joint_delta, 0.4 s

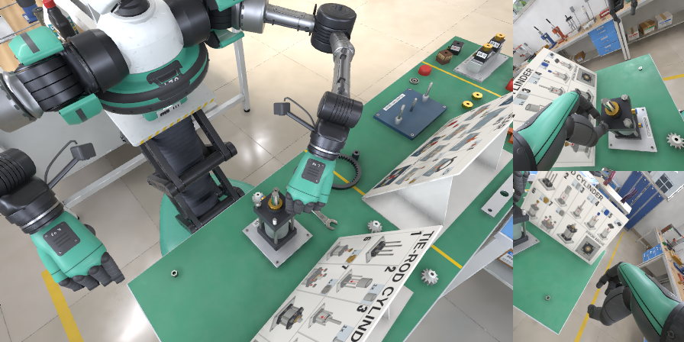R joints 123 97 -102 134 77 -71 34, 415 -319 214, -2 0 -100, 100 8 -2, 21, tips 15 21 124, 15 72 125, 6 43 74, -10 40 66, -21 39 59. L joints 85 39 -76 93 97 -61 -13, 518 29 149, -12 -7 -99, -42 91 -1, 0, tips 21 -37 123, 16 -58 125, 7 -45 63, -10 -43 56, -22 -42 51. Torso joints 236. Base. Camera 756 -223 733, -50 34 -80, 65 76 -8

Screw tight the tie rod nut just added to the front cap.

R500501500501500500500500t500500500i500500500m500500500r500500500l500500500 L502499501501501497502500t500501500i500499500m500500500r500500500l500500500 B500500500
